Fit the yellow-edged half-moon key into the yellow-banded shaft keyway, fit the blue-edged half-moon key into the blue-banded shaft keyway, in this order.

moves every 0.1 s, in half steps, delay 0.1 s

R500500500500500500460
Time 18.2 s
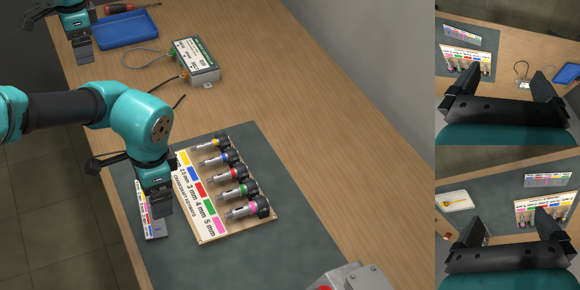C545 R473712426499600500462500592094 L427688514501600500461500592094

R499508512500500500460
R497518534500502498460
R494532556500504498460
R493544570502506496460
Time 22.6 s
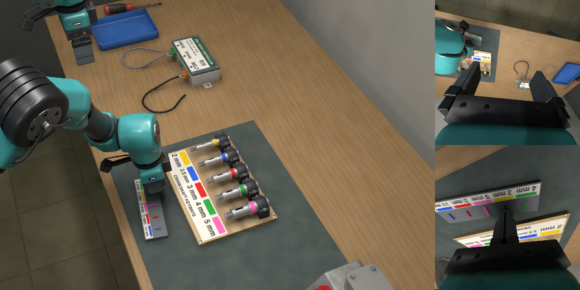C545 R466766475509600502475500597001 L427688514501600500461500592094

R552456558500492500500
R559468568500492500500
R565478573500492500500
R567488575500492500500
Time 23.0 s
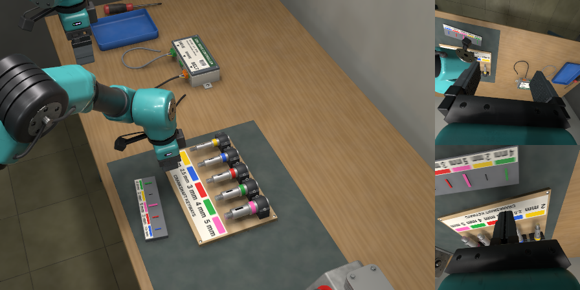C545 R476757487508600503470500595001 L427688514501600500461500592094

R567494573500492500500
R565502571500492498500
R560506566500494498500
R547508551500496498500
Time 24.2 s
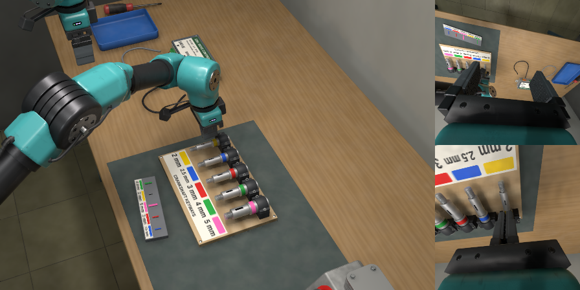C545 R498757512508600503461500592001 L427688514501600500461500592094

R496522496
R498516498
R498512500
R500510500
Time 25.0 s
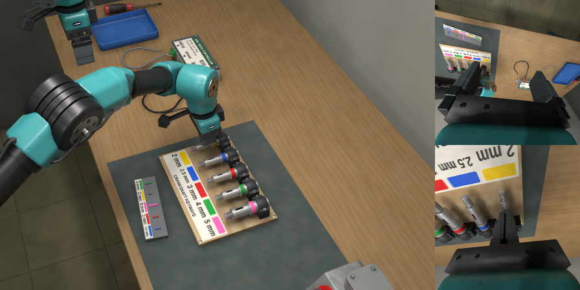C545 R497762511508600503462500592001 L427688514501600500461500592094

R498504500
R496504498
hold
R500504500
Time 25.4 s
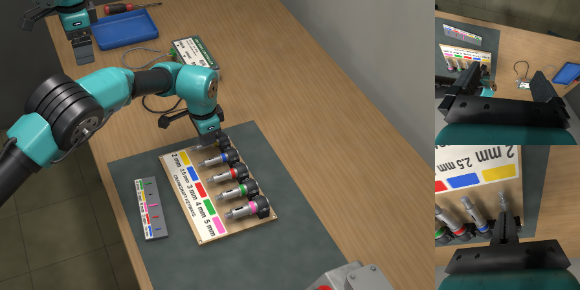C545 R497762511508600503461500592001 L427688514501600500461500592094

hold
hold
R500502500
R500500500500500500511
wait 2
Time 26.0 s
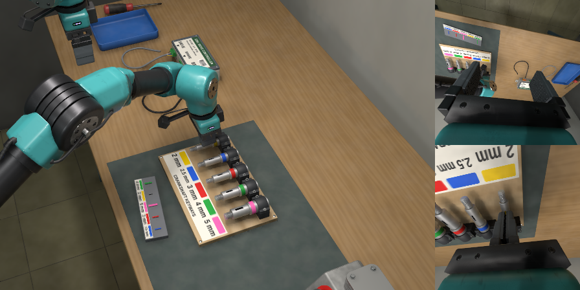C545 R497762511508600503462500592006 L427688514501600500461500592094

hold
hold
R500492500
R500484498
R502476484
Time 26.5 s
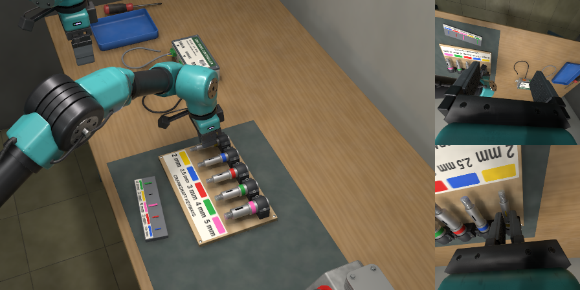C545 R497762511508600503462500592012 L427688514501600500461500592094

R503476466
R508478439
R510482419
R510488423
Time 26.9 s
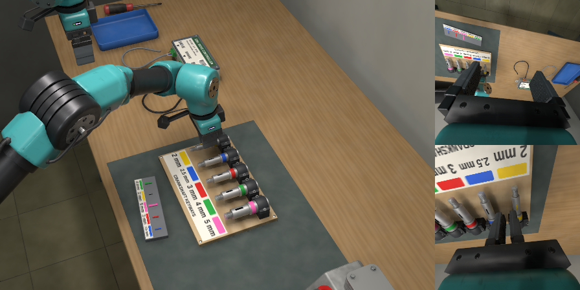C545 R497757504508600503462500592012 L427688514501600500461500592094

R508496444
R503498468
hold
hold
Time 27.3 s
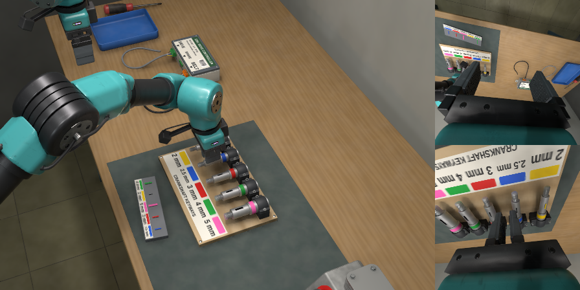C545 R499755491508600504462500592012 L427688514501600500461500592094

hold
R488498481500502500500
R474496459500504500500
R462492438500506500500
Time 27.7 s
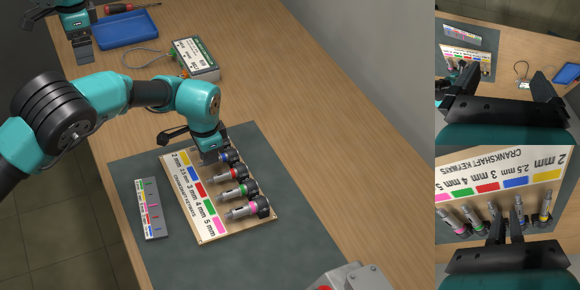C545 R497755488508600503462500593012 L427688514501600500461500592094

R453496425500508500500
R450500416500508500500
R450508418500508502500
R452514421500508502500
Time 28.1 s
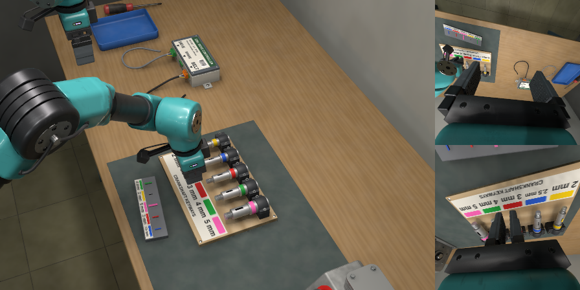C545 R487755472509600503468500595012 L427688514501600500461500592094

R450518420500508500500
R453528427500508500500
R460536436500506500500
R471538453500506502500
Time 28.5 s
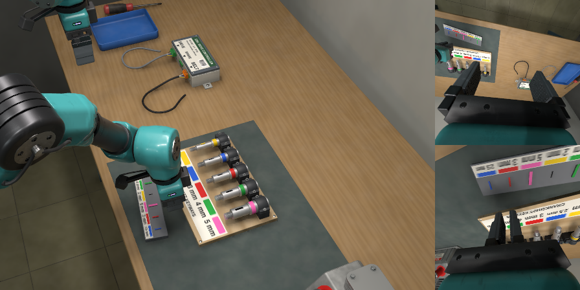C545 R477760455509600502473500596012 L427688514501600500461500592094

R481532470
R491520487500502500500
hold
hold
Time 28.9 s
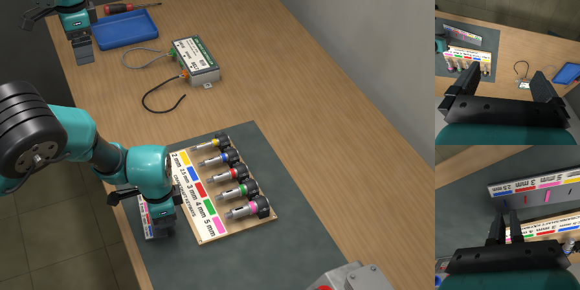C545 R473765449509600502476500597012 L427688514501600500461500592094

hold
hold
R494508497
R488514497
R490516499
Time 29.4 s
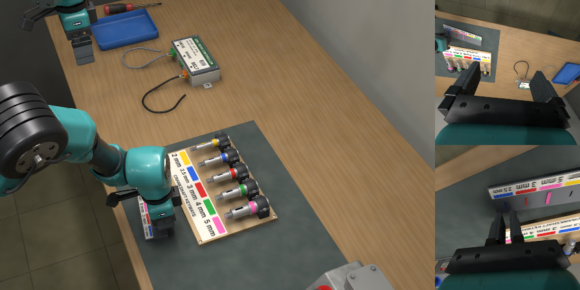C545 R473766449509600502476500597012 L427688514501600500461500592094

R494516499
R496514500
R500510500
R500506500
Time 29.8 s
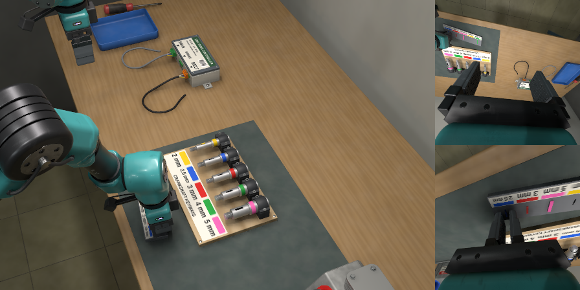C545 R471769449509600502476500597012 L427688514501600500461500592094

hold
R500500500
hold
hold
R500500500500500500488
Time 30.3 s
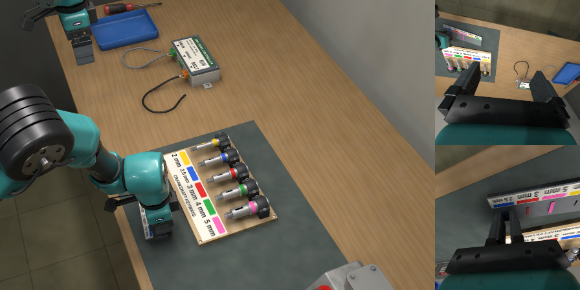C545 R471770449509600502476500597012 L427688514501600500461500592094

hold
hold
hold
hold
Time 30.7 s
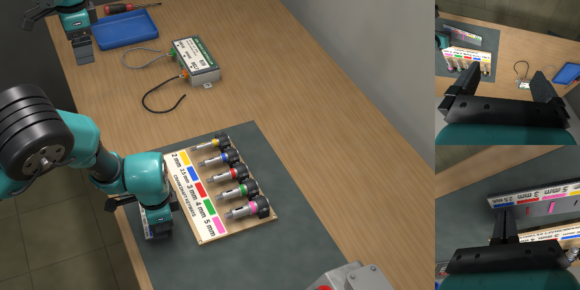C545 R471770449509600502476500597002 L427688514501600500461500592094

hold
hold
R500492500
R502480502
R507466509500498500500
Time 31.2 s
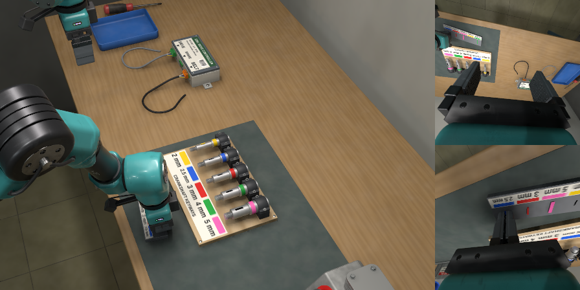C545 R471769449509600502476500597001 L427688514501600500461500592094

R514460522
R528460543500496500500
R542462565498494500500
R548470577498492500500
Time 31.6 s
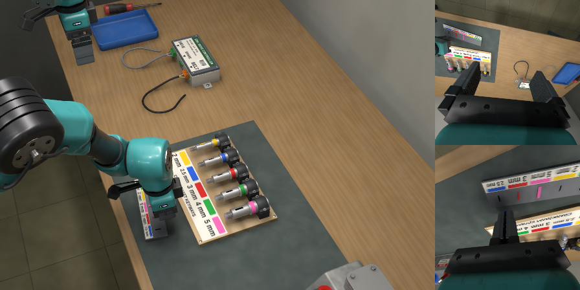C545 R475761454509600503474500597002 L427688514501600500461500592094

R550478580500492500500
R552486580500494500500
R552492582500494500500
R554496582500494498500
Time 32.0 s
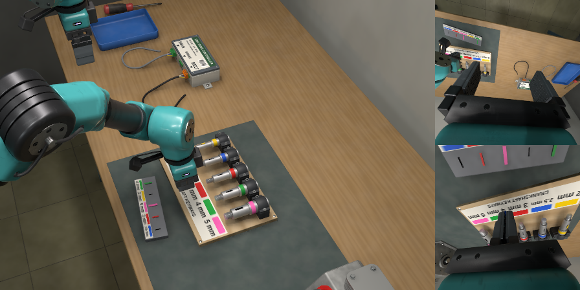C545 R486756471508600503469500595001 L427688514501600500461500592094

R552500580500494498500
R550504578500494500500
R547506571500494500500
R536508558500494498500
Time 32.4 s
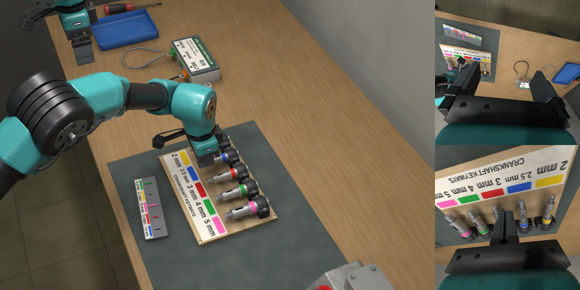C545 R497756489508600503464500593001 L427688514501600500461500592094

R526506541
R514504520
hold
R500500500
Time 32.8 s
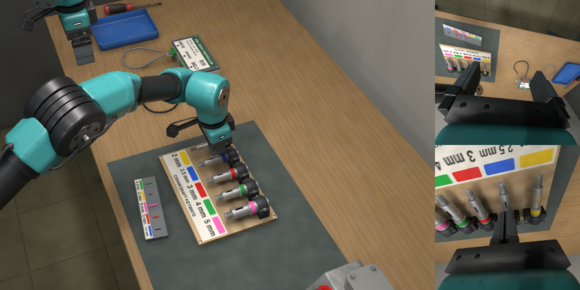C545 R503757498508600503462501592001 L427688514501600500461500592094

hold
hold
R496506498
R494512495
R496514496
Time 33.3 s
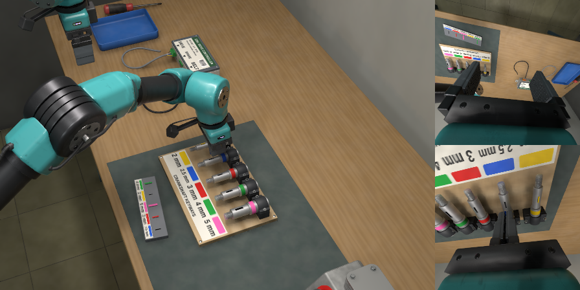C545 R503758498509600503462500592001 L427688514501600500461500592094

R498512498
R498512500
R500510500
R500506502
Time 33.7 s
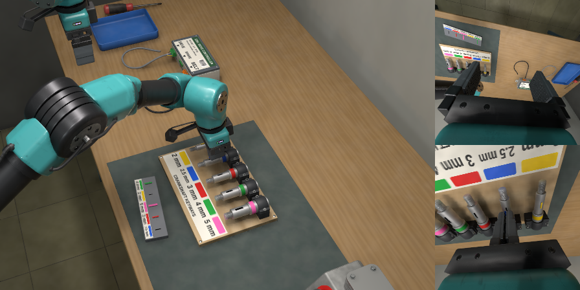C545 R502761497509600503462500592001 L427688514501600500461500592094

R498504504
R498506504
R500508502
R498508500
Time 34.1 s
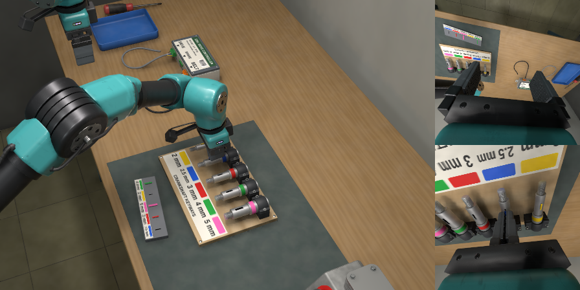C545 R502761498509600503462501592001 L427688514501600500461500592094

R496504498
hold
R500504500
hold
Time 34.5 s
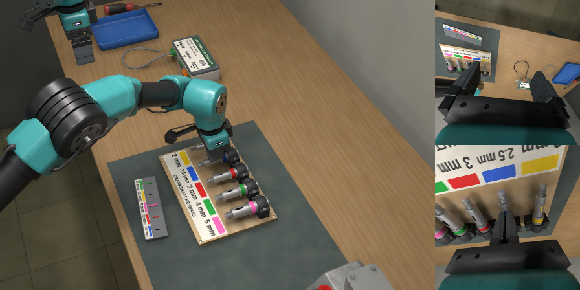C545 R502762498509600503462500592001 L427688514501600500461500592094

hold
R500502500
R500500500500500500511
hold
hold
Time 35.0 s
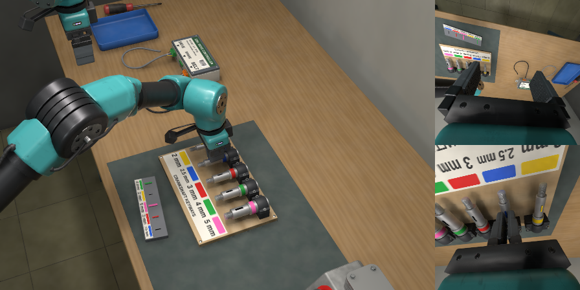C545 R502762498508600503462500592011 L427688514501600500461500592094

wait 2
R500492500
R500484498
R504476484
R505474466
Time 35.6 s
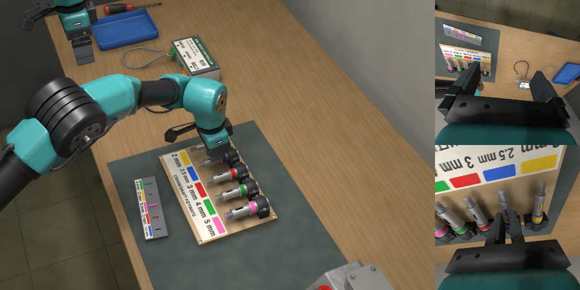C545 R502760497509600503462500592012 L427688514501600500461500592094

R510476439
R510484421
R512490425
R508494441
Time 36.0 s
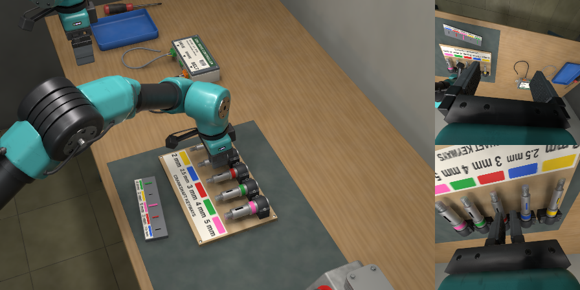C545 R504756485509600503462500593012 L427688514501600500461500592094

R505498468
R501498490
hold
R500500500
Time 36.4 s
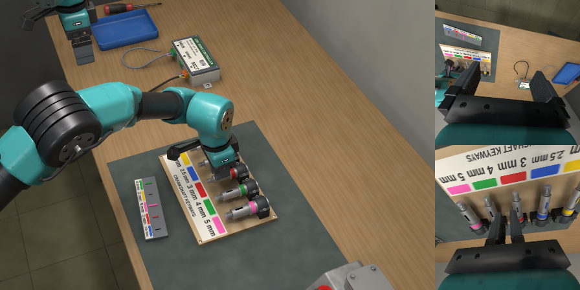C545 R505755478509600503462500592012 L427688514501600500461500592094

R500498500500500500538
R493486491
R486472480
R481456472
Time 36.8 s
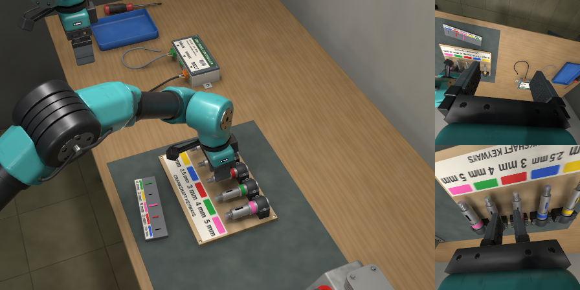C545 R504754477509600503462500592027 L427688514501600500461500592094

R475446467
R473442465
R477448468
R483458474
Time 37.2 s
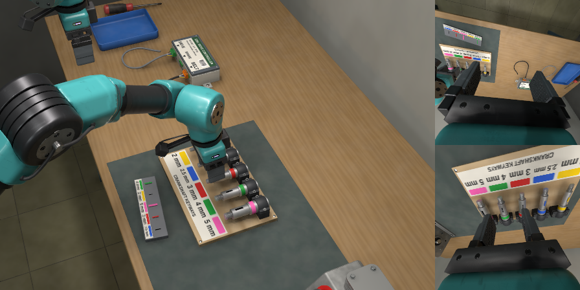C545 R499743470509600503462500592050 L427688514501600500461500592094

R486470482
R493486491
R498496496
hold
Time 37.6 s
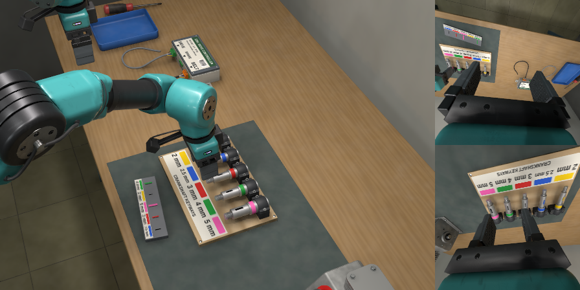C545 R496736466509600503462500592050 L427688514501600500461500592094

R500500500
hold
hold
hold
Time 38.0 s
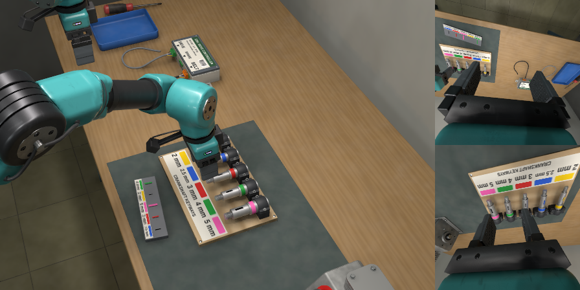C545 R496736466509600503462500592050 L427688514501600500461500592094

hold
hold
hold
hold
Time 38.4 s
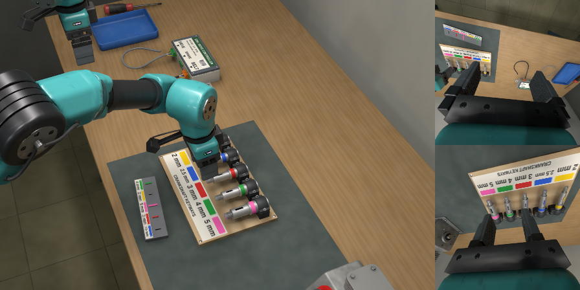C545 R496736466509600503462500592050 L427688514501600500461500592094

done
